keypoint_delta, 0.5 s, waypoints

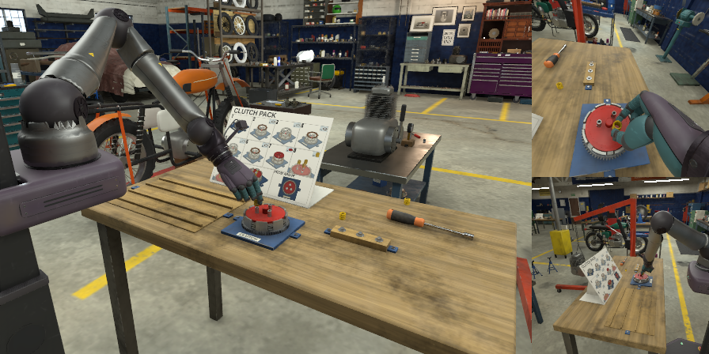R -26 404 931, 36 90 24, 53 1 -85, 6, tips 15 31 124, 16 60 126, 7 45 63, -10 43 56, -22 41 51. Base. Camera 489, 0 34 94, 100 0 0

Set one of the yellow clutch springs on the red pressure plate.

R499507503504500493498500504t500508498i501492497m500500500r500500500l500500500 B500500500
